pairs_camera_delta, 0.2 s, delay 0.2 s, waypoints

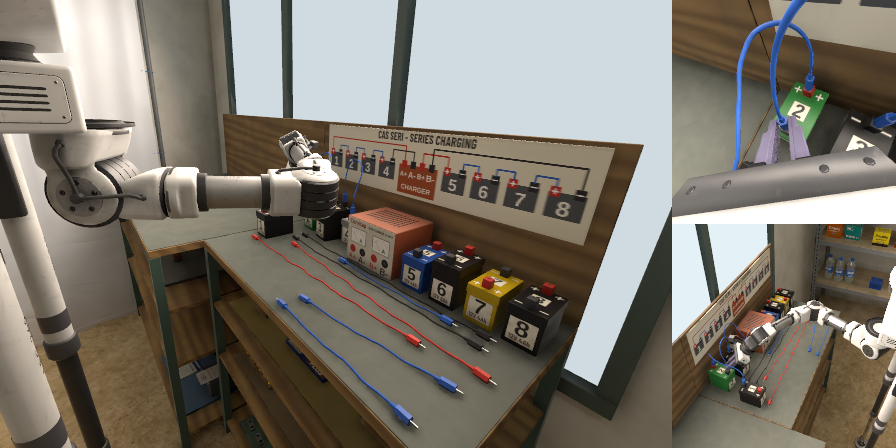R -88 -132 1113, 18 46 87, 96 13 -26, 13. Base. Camera 410, 4 -94 -33

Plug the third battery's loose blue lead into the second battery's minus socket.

position x=+0 y=+6 z=+2 grip=-13 | base forward=-1 left=+0 turn_left=+0.0
